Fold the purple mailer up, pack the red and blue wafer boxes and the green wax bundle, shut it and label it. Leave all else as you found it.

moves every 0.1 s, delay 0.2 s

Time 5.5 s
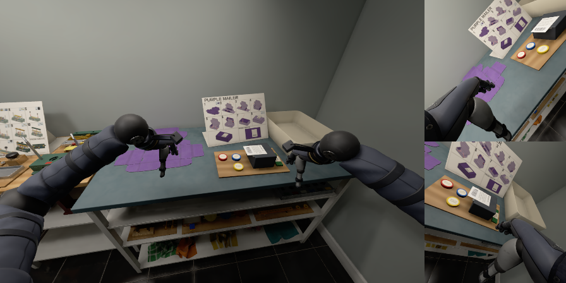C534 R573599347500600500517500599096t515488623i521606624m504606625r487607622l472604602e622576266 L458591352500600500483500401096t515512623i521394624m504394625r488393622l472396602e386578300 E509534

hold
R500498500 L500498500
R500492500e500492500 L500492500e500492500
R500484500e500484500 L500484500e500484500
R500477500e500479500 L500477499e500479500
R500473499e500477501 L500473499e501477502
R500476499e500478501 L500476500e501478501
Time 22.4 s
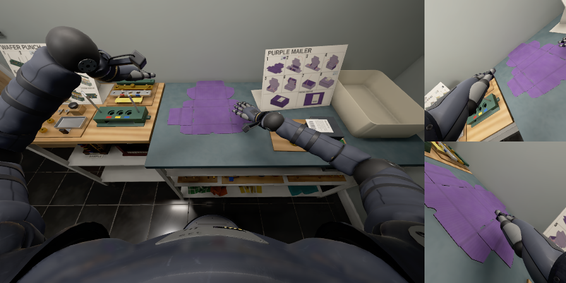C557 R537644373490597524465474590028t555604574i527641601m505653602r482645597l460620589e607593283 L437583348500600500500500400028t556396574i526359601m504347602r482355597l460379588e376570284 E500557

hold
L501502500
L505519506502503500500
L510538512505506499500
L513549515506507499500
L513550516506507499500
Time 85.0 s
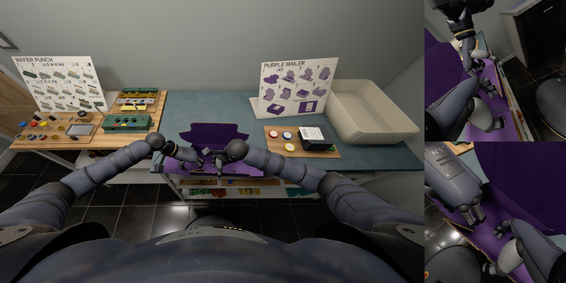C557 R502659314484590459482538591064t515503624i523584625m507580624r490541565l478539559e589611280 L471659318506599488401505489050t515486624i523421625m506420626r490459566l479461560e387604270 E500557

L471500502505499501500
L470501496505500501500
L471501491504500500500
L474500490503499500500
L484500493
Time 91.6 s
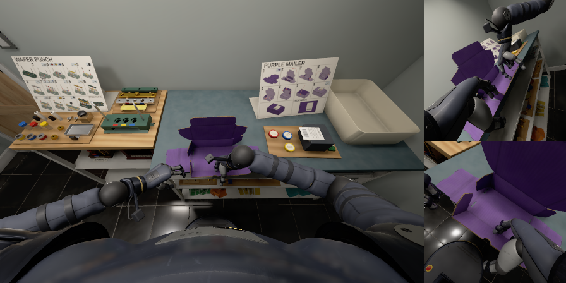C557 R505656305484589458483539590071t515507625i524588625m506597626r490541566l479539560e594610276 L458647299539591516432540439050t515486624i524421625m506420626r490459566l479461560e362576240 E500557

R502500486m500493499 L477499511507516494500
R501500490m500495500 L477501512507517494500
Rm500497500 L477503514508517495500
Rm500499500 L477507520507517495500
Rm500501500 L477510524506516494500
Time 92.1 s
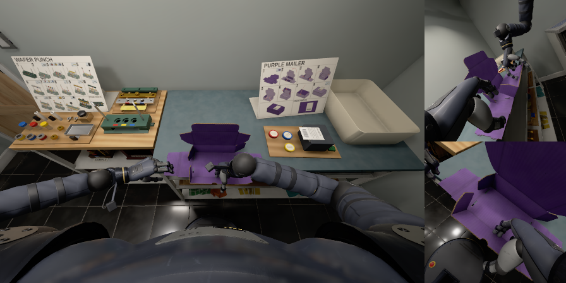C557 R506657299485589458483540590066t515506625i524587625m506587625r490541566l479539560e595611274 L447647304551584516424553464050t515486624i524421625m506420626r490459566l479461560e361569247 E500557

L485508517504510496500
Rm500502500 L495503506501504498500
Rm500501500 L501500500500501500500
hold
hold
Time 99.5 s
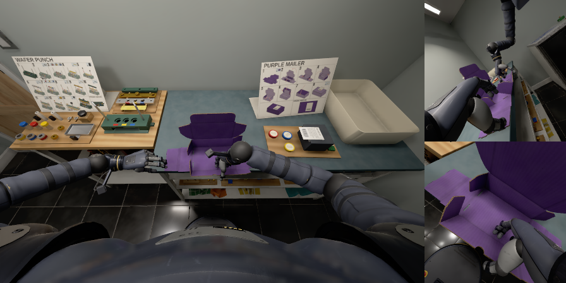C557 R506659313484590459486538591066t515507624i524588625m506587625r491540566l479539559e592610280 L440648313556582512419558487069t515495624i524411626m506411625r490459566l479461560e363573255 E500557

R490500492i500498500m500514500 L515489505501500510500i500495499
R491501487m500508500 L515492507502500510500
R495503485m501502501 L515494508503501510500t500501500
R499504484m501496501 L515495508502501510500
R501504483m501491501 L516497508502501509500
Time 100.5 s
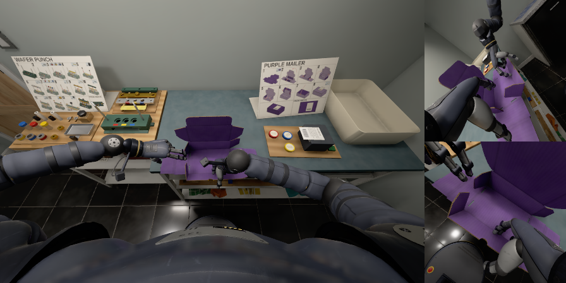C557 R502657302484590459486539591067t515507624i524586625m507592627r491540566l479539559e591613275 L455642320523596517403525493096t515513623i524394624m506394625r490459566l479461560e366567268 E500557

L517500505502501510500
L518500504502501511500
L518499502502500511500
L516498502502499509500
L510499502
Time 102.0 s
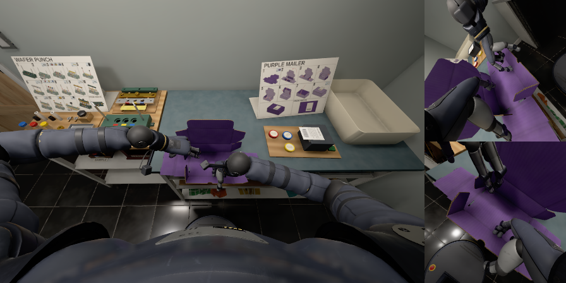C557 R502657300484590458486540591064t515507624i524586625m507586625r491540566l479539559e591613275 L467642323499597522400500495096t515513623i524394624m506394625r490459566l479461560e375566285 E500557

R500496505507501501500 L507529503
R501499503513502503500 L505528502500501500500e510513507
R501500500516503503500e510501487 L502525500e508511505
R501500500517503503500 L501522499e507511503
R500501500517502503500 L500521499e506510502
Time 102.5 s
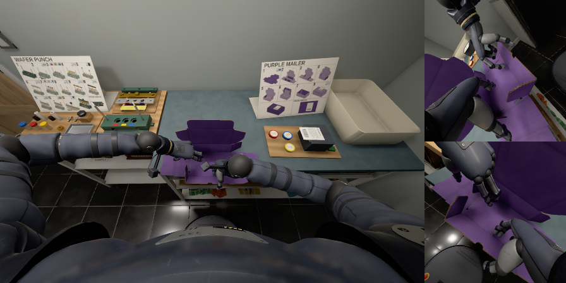C557 R502656302482593467486530594064t515507624i524586625m507587625r491540566l479539559e593613273 L469653324500598522400500497096t515513623i524394624m506394625r490459566l479461560e379572287 E500557

R500501501516502503500 L500518501
R500501501516503503500 L500514501
R501501501516503503500 L500510500
R501502500517503503500 L499510499
R501502501517503503500 L499512499
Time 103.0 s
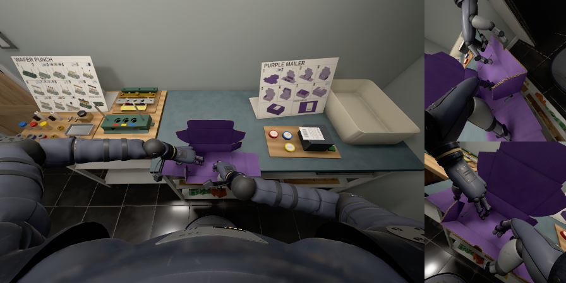C557 R502657304475597501491497600065t515507624i524586625m507587625r491540566l479539559e597615263 L470663324500597522400501498096t515513623i524395624m506394625r490459566l479461560e382577289 E500557

R501502502516503503500 L499512500
R501502505514502502500e500504489 L499512500499500503500
R500500510504500500500 Lt502498501i502499500m501499501
R499498515492498499500
R498497516485496498500 Lm502499501
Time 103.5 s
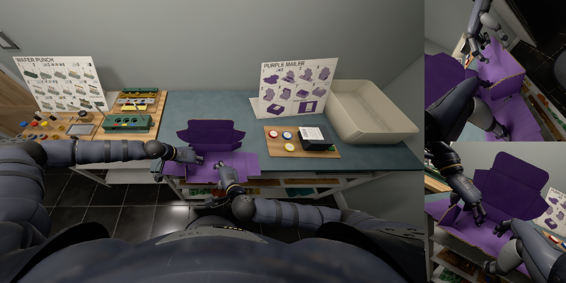C557 R502657306472592528495469595065t515507624i524586625m507587625r491540566l479539559e598617257 L470664325502597524400503497096t514514622i522395624m505394625r490459566l479461560e382577289 E500557

R499499513484495497500t500501500 Lt503497501
R499500512483495497500 Lm502498500
R499501511483496497500 L498512500t503496501i502498499
R499502511483496497500t500503501e495489528
R499503511482496497500 Lt503495502i503498500
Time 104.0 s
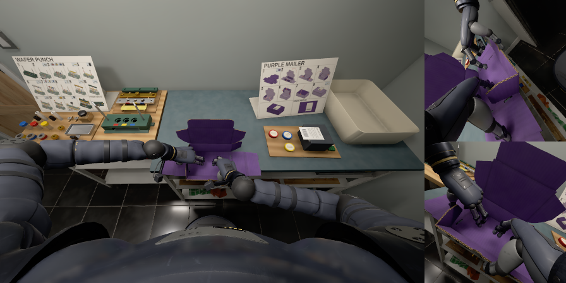C557 R502657311474597504488493599066t515505624i524586625m507587625r491540566l479539559e597614267 L470664325502597524400503497096t514514622i523395624m506395625r490459566l479461560e382577289 E500557

R499503511482497497500t500504501 Lm502498501
R499504510483498496500t500505501 Lt503495502
R499504510483499496500t500506500 Lt503495502
R500505509483500496500t501507500 Li501500500m501497501
R500506507489500497500t501507500 Lt503495502
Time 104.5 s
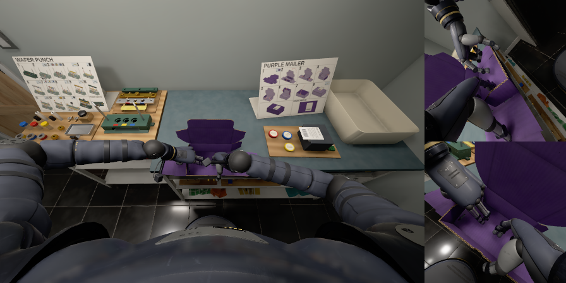C557 R501658314481593470483527595067t514504625i524586625m507587625r491540566l479539559e591609282 L470664326502597524400503497096t515513623i524394624m507394625r490459566l479461560e382577289 E500557

R500507505t501507500 Lt503494502
R501509503
R501511502t502507501
Lt504494502m501497500
R501509500 Li501500500
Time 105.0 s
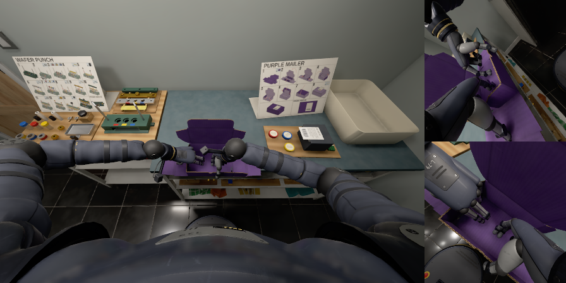C557 R501659315484590459484539591064t515507624i524586625m507584624r491540566l479539559e589609285 L470664326502597524400503497096t515513623i524394624m506394625r490459566l479461560e382578289 E500557

Rm499506502
Rt500505500i500501500m499507502 Lm501496500
L499511500t502493502i500505501m501503500
Rm499508503 L499505500t501487502i500513502m500512501
Ri501502500m499509503 L499497500i500514501m500513500
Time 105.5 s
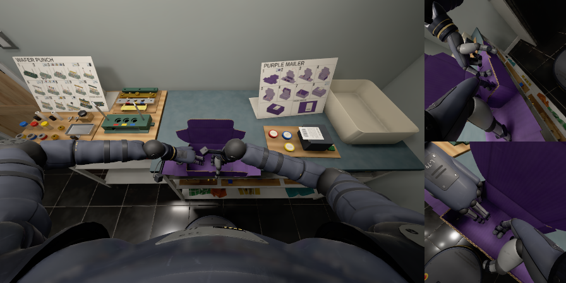C557 R501659316484590460484538591061t516508625i523585625m506583624r491540566l479539559e589609284 L470664326501597524400502497096t515513623i524394624m506394625r490459566l479461560e382578290 E500557

Rm499510503 L498484501t501485501i500512501m500513500e496489501
Rm499512503 L497471501t500489500i500512500m500512500e493482500
Rt499503500m499513503 L498458500t500490500i500512500m500512500e489477497
Ri500502500m499514503 L495454499500500499500i500511500m500511500e486476492
Rm499515503 L485459501500497493500t500495500i500505500m500505500e478477479
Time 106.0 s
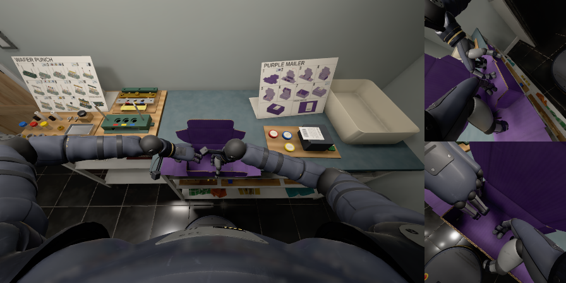C557 R501659315484590460484538591060t515509625i524586625m506582624r491540566l479539559e589609284 L469652324500597523400500498065t515493625i523413625m506414625r490459566l479461560e379571288 E500557

Rt500502500m499516503 L475466502500495487500t500496500i500504500m500503500
L471470501500494484500
Rm499518502 L472471499501494483500t499500500i500501500
Rt500502500i500499500m500519502 L475472497503494483500t500488499i500506500m500507499r500500498l500500499
Rm500520502 L478472495504494483500t500498500i500501500m501500500r500501500l500499500
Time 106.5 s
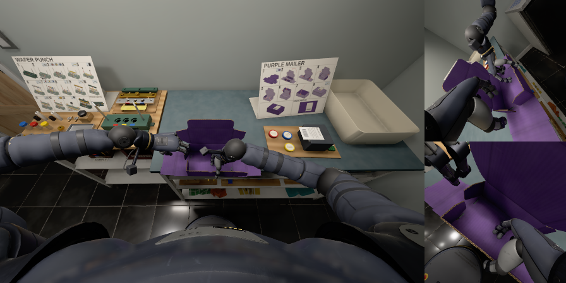C557 R501659315484590460484538591061t515508624i524587625m506582625r491540566l479539559e589609284 L459634324516596524402519491052t515488625i523420626m506420625r490459566l479461560e368562275 E500557

L480473494504494483500i500499500m500499500l500499500
Rt500502500m500521502 L482474494505493484500i500497500r500500501l500500501
Rm500522502 L487476495505493486500
Rm500523501 L491478497504493488500m500499500
L496480500504491489500
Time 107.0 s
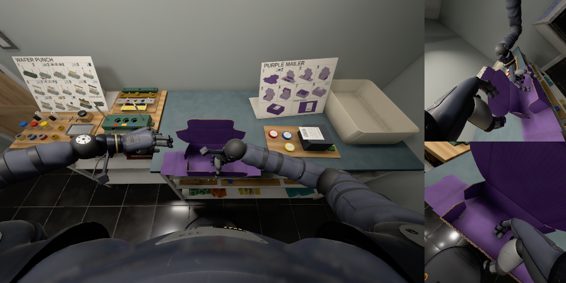C557 R501659315484590460484538591061t515508624i524586625m506582625r491540566l479539559e589609284 L449618321540584535414548482049t515485625i523421626m506421625r490460566l479461560e360558251 E500557

Rt500501500m500524501 L502481505503489491500
Rm500525501 L505482509501489493500
L507486511500490496500
Rm500526501 L507492512498492499500
Rm500526500 L508495513497494501500
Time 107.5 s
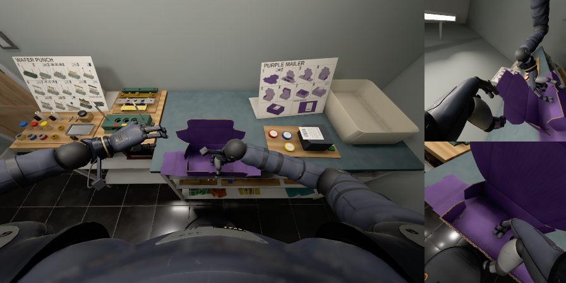C557 R501659315484590460484537591062t515507624i524586625m506583625r491540566l479539559e589609284 L449606322546575547427563471050t515485625i523421626m506421625r490460566l479461560e358553243 E500557

Rm500527500e499502498 L508495513497495501500e501514506
L509496512497495501500e502521503
Rm500527500 L509496515496494501500e504532502
Rm500528500 L513495523493491504500e509546512
L518496528489490506500e517555527
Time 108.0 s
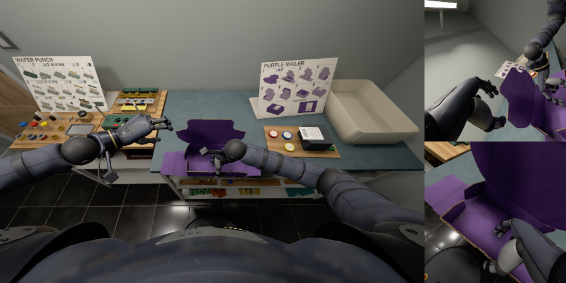C557 R500659315484590460484537591063t515507624i524586625m506584625r491540566l479539559e589609284 L454603328539579548431559459050t515485625i523421626m506421625r490460566l479461560e359563246 E500557

L520496529487491508500e524552540
L520500526486493509500
Rm500528499 L519502522486494510500
L517503519486495510500
L516504517485497510500
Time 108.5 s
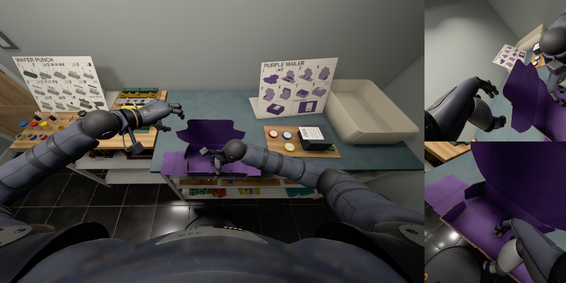C557 R500659315484590460484537591063t515507624i524586625m506584625r491540566l479539559e589609284 L463602338522591535431540440050t515485625i523421626m506420625r490460566l479461560e369584261 E500557

L516506515485498510500
Rm500528500 L516506512485499510500
L516507510485499510500
L515508508485500510500
L513507504487501508500
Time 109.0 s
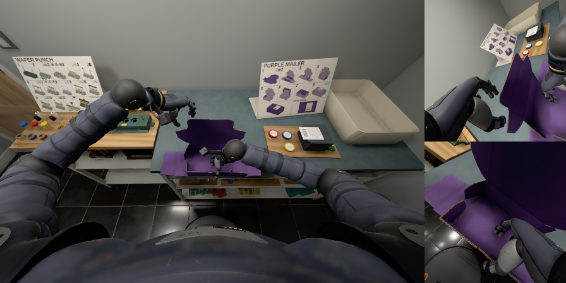C557 R500659315484590460484538591063t515507624i524586625m506585624r491540566l479539559e588609284 L472605344502600506429505429050t515485625i523421626m506420625r490460566l479461560e389588290 E500557

L507504498493501505500
L501502489
Rm500528500 L499501478
L499501470
Rt500503501 L499502468
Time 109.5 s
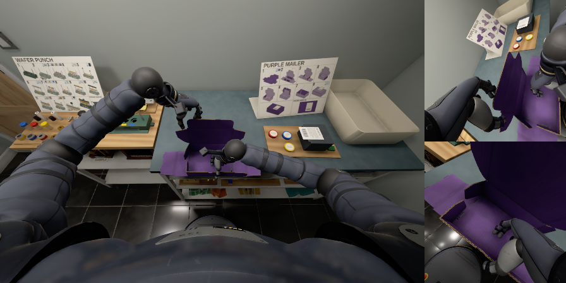C557 R500659315484590460484538591063t515507624i524586625m506585624r491540566l479539559e588609284 L475606339493600495429491430050t515485625i523420626m506420625r490460566l479461560e394587295 E500557

L500503473
L500503486
Rt500503500 L500502503
L500500524
L500499535499500500500
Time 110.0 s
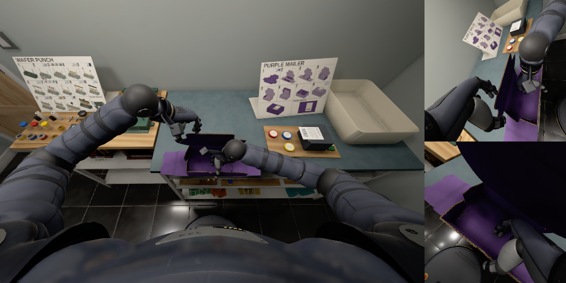C557 R500659315484590460484538591064t515507625i524586625m506585624r491540566l479539559e589609284 L475607327493600495429492430050t515485625i523420626m506420625r490460566l479461560e390589292 E500557

Rt500503500m501528500 L500499532
L500501521
L500501511
L499501505
hold
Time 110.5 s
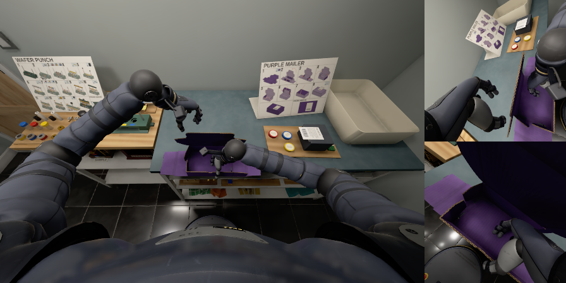C557 R500659315484590460484538591063t515507625i524586625m507585624r491540566l479539559e588609284 L475606339493600494429491430050t515485625i523420626m506420625r490460566l479461560e394587295 E500557

hold
Rm500527500
Rt499503499
L499502504
L499503505
Rt499502500
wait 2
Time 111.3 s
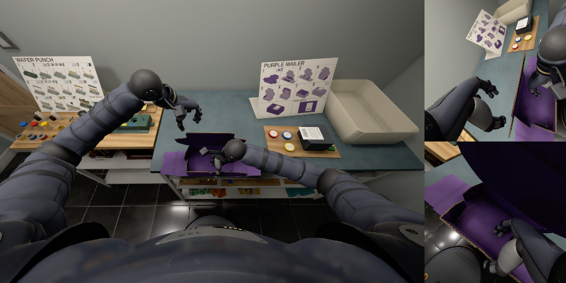C557 R500659315484590460484538591062t515509624i524586625m506585624r491540566l479539559e589609284 L475606340493600494429491430050t515485625i523420626m506420625r490460566l479461560e394587295 E500557

Rt499501501 L495505494499500501500
L491509486498500501500
L495510485
Rm500527500 L503509489
L514509494500500500500
L520509498501500499500
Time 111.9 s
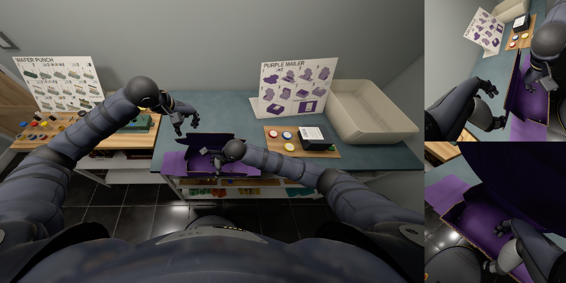C557 R501659315484590460484538591064t515507625i524586625m506585624r491540566l479539559e589609284 L473609334493599493429490430050t515485625i523420626m506420625r490460566l479461560e391589292 E500557

L515506505
Rt500503500 L505502511
L500499517
L499498520
L500498520
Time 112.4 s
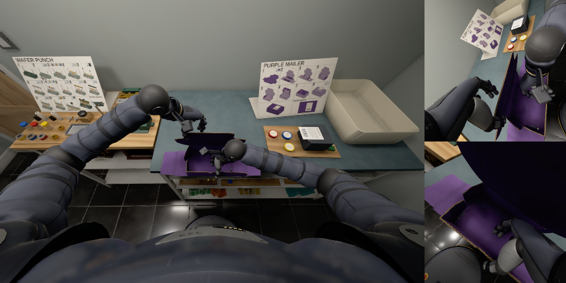C557 R500659315484590460484538591064t515507625i524586625m506585624r491540566l479539559e588609284 L479612334493600494429491430050t515485625i523420626m506420625r490460566l479461560e396591295 E500557

L500498519
L500498517
L500499514
L499500506
Rt500503500 L497501498
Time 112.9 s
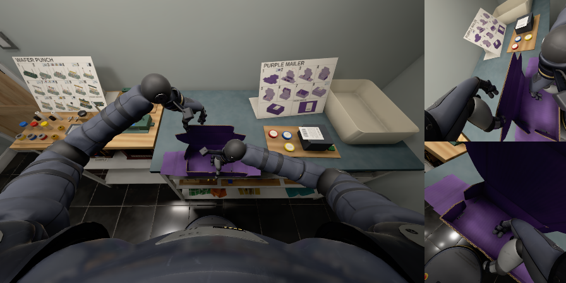C557 R500659315484590460484538591063t515507624i524586625m506585624r491540566l479539559e588609284 L479610342493600494429491430050t515485625i523420626m506420625r490460566l479461560e398589297 E500557

hold
hold
hold
Rm500526501 L496494499
L491486496
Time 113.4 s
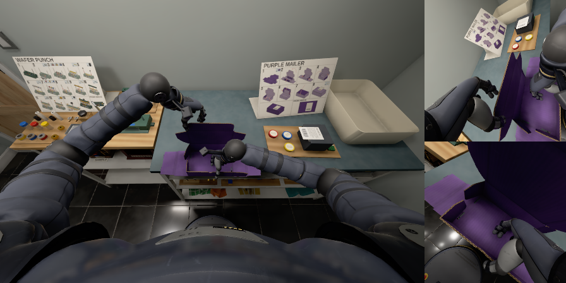C557 R500659315484590460484538591063t515508624i524586625m506585624r491540566l479539559e589609284 L479610342493600494429491430050t515485625i523420626m506420625r490460566l479461560e397589297 E500557

L480483496
L469487497500501499500
Rt500502500m500526500 L460500501502505494500
L456515503505508490500
L458527498506510488500
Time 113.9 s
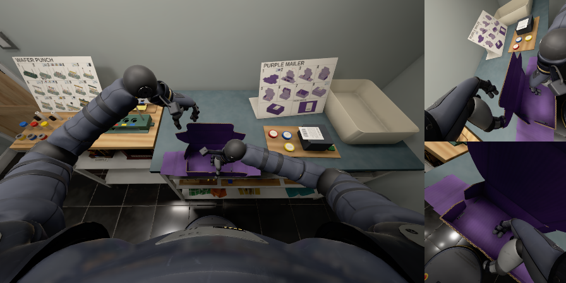C557 R500659315484590460484538591063t515508624i524586625m506585624r491540566l479539559e588609284 L469603339495600495428493431050t515485625i523420626m506420625r490460566l479461560e386586289 E500557

L465533489506512487500
L470537482506512488500
L473540479507512488500
L474541478507512488500
L475542478506512488500
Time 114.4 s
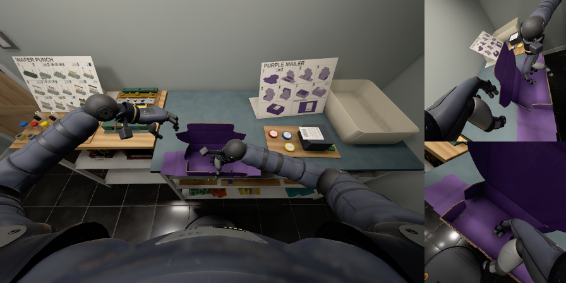C557 R501659315484590460484538591063t515507624i524586625m506585624r491540566l479539559e589609284 L452616334515599505417515446050t515485625i523420626m506420625r490460566l479461560e370584264 E500557

L476542479506512488500
L478542480506512487500
L481543481506512487500
L483544483506511487500
L486545486506511486500
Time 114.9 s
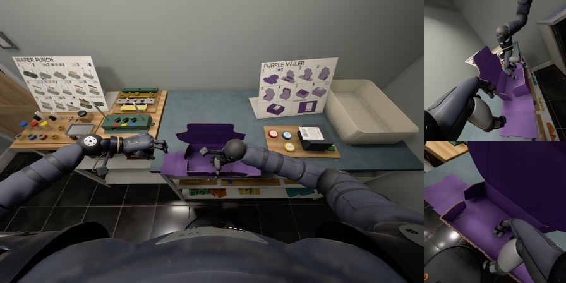C557 R500659315484590460484538591063t515507624i524586625m506585624r491540566l479539559e589609284 L439637322539592511414540468050t515485625i523420626m506420625r490460566l479461560e366584244 E500557

L490543488505510487500e524535500
L496528493503506492500e515520504
hold
L500502502500501500500
hold
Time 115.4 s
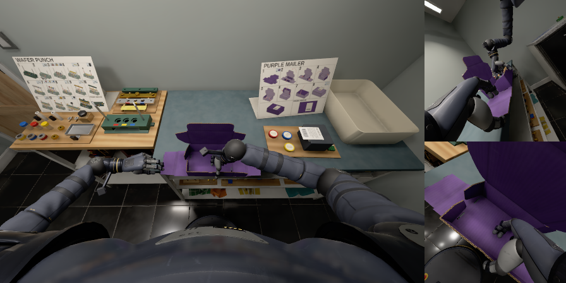C557 R501659315484590460484538591063t515507624i524586625m506585624r491540566l479539559e589609284 L434658313561579511422562487050t515485625i523420626m506420625r490460566l479461560e376601239 E500557

Rt499502500 L500501503
L501502503
L504511504
L508519505
L512518504
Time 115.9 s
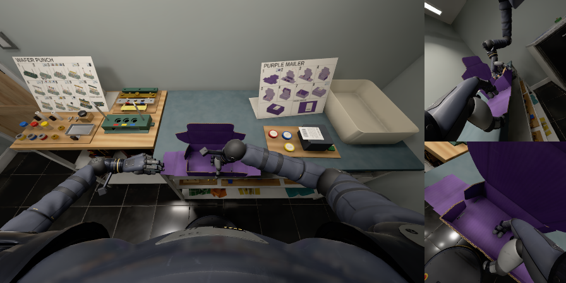C557 R501659315484590460484538591063t515507624i524586625m506585624r491540566l479539559e589609284 L434660314561579511422562487050t515485625i523420626m506420625r490460566l479461560e377602240 E500557

L514513504
L517507503
Rm501526500 L518500503
L514486504499500503500
L509472505498500506500e483481500
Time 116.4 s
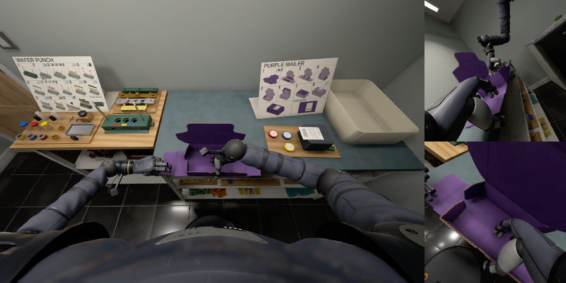C557 R500659315484590460484538591063t515507624i524586625m506585624r491540566l479539559e589609284 L441665314561579510422562487050t515485625i523420626m506420625r490460566l479461560e381607242 E500557

L508465505499500507500e479475503
L512465505499500507500
L517467504498500508500
L522469503498500508500
Rm500526500 L526473503498500508500t500498499
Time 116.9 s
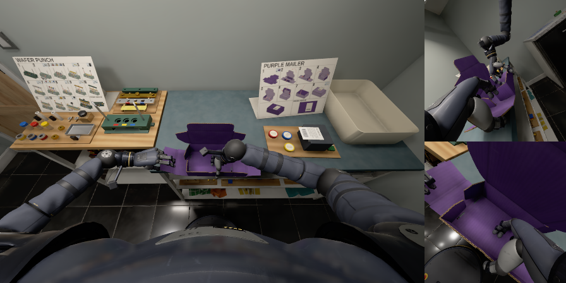C557 R501659315484590460484538591063t515507624i524586625m507585624r491540566l479539559e589609284 L449648315550586508415550486051t515487625i523420626m506420625r490460566l479461560e373596244 E500557

L529476503498500507500
Rt500503500 L532480503499500507500
L534485503499500508500
L537490502498500508500t500497500
L533494502498499506500
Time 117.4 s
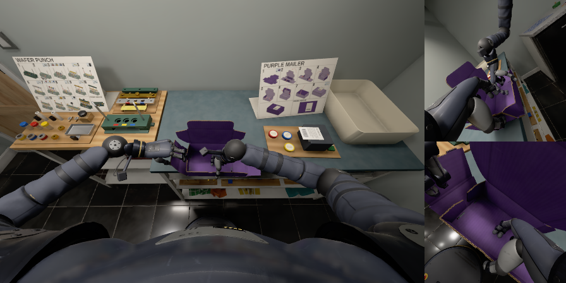C557 R501659315484590460484538591063t515507624i524586625m506585624r491540566l479539559e589609284 L462637316538592507409538485051t515487624i523420626m506420625r490460566l479461560e371592251 E500557

L507500503499499501500
L479505502500500496500
L465510502501500493500
Rt499502501m499526501 L465513502501500492500
L467517503501500492500t500499501
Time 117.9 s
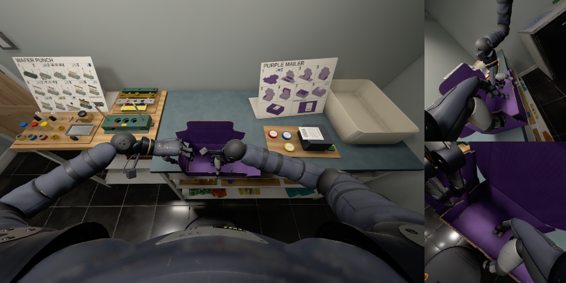C557 R500659315484590460484538591063t515508624i524586625m506585624r491540566l479539559e588609284 L466635315535594506408535485049t515485624i523420626m506420625r490460566l479461560e373594257 E500557

L472518503501500493500t500500501
L483513503501500496500t500501500
Rt500503500
hold
L500501502499500500500
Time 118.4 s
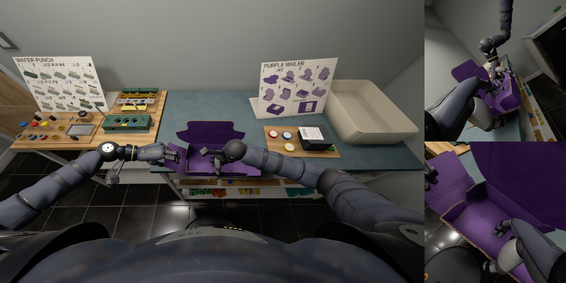C557 R500659315484590460484538591064t515506625i524586625m506585624r491540566l479539559e589609284 L453642316545589508412546485050t515485625i523420626m506420625r490460566l479461560e370592247 E500557

L500501502
Rm500526501
Rt500503499
hold
Rm501526500
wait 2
L488498504500498499500
Rt500502501 L474496505500497499500e490485493
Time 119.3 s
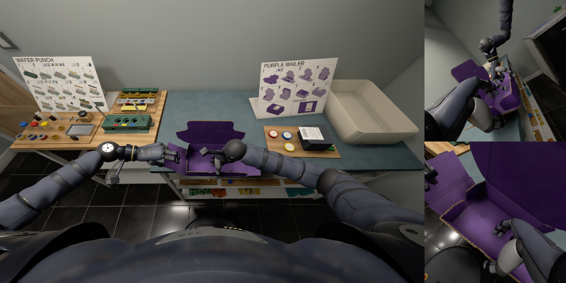C557 R500659315484590460484537591062t515508624i524586625m506585624r491540566l479539559e589609284 L453642315545589508412546485050t515486624i523420626m506420625r490460566l479461560e370592246 E500557

L465496507499498502500
Rt499502501 L464495514498499506500
Rm500526500 L477497530497499510500
Rt499502500 L494500545496498513500
L505500552496498515500
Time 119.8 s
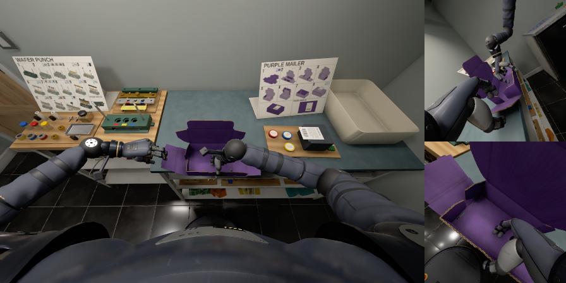C557 R501659315484590460484537591063t515507625i524586625m506585624r491540566l479539559e589609284 L438639320540591508411541482050t515486624i523420626m506420625r490460566l479461560e367585245 E500557

L509497552496498517500
L513495550496500517500
L517493547497502516500
L530494533498504514500
L540496516499505511500
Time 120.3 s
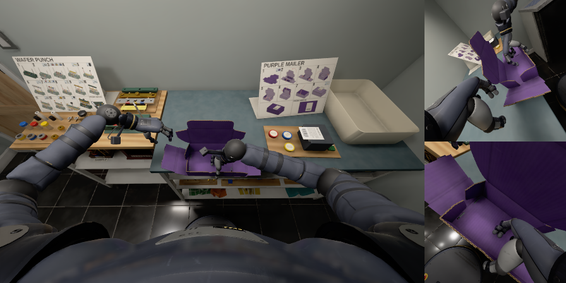C557 R501659315484590460484537591064t515507624i524586625m506585624r491540566l479539559e589609284 L441638345513599501403513479050t515486624i523420626m506420625r490460566l479461560e376591269 E500557

L529499502
Rt500503500 L510500494
L499501491
L498501493500500500500
L500501495
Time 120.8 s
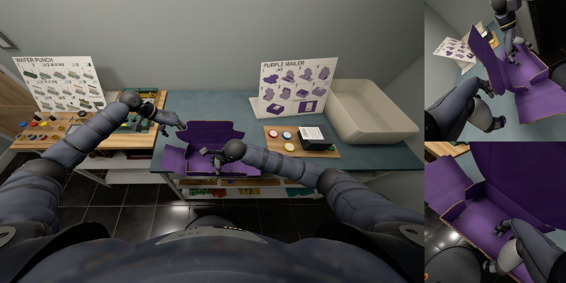C557 R500659315484590460484538591063t515507624i524586625m506585624r491540566l479539559e588609284 L453636348500600500401500483050t515486624i523420626m506420625r490460566l479461560e385592282 E500557

L501501497
L500501499
L499502501i501500500
L497502505
L496501509
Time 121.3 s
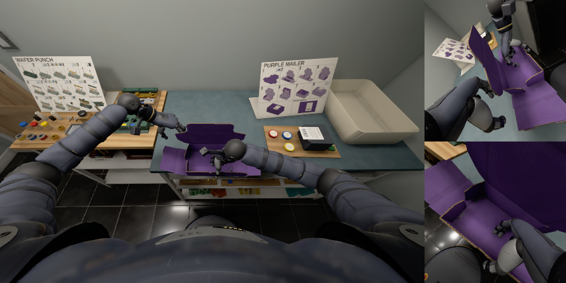C557 R500659315484590460484538591063t515507624i524586625m506585624r491540566l479539559e588609284 L453636345500600500401500483050t515486624i523421626m506420625r490460566l479461560e383592281 E500557

hold
hold
hold
L489502506i499500500e496495499
L478502507500500499500
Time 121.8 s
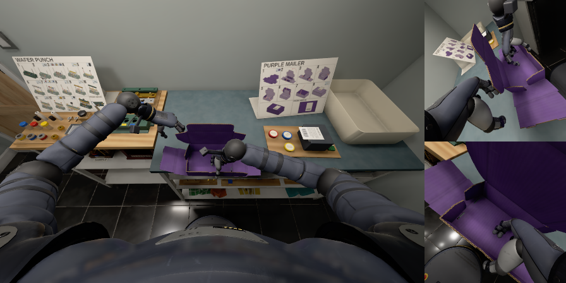C557 R500659315484590460484538591063t515507624i524586625m506585624r491540566l479539559e589609284 L452636347500600500401500484050t515486624i524420626m506420625r490460566l479461560e384592282 E500557

Rt499502500 L469505500501500493500
L467510489502500487500
Rm499526501 L470513480503500485500
L477514473502500485500
L486516469502501485500
